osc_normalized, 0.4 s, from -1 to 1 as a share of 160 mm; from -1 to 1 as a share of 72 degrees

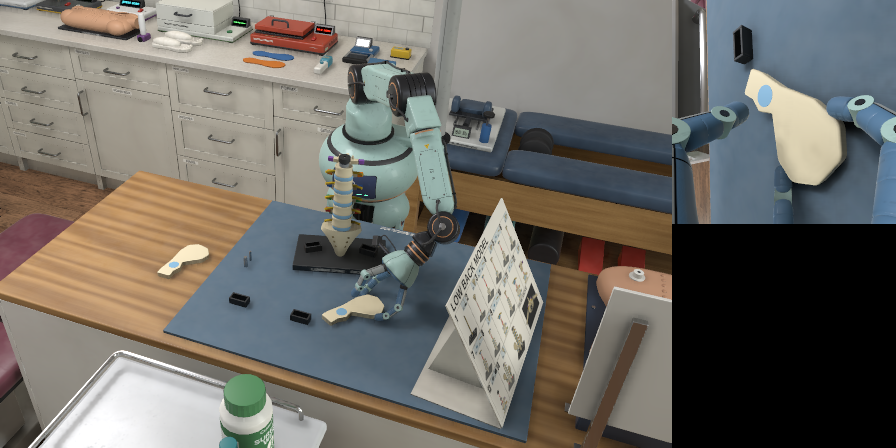R 640 224 41, 53 -54 -65, -44 47 -76, 77, tips 0 -42 145, 43 24 145, -42 23 145. Base. Camera 1744 541 1054, -77 -28 -57, -36 93 3

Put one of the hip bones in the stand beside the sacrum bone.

[0.001, -0.001, 0.018, 0.000, 0.000, 0.000, 0.12, 0.000, 0.000, 0.000, -0.033, -0.007, -0.004, 0.032, -0.009, -0.003, 0.000, 0.000, 0.000]
